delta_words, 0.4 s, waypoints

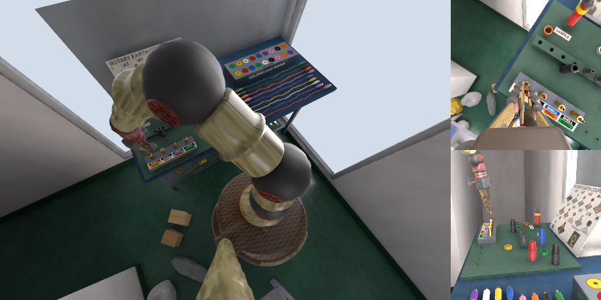R -375 735 335, -18 98 9, 44 0 90, 5. Camera 1736, 0 91 42, 100 0 0

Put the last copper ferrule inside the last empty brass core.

R down 5 close 5
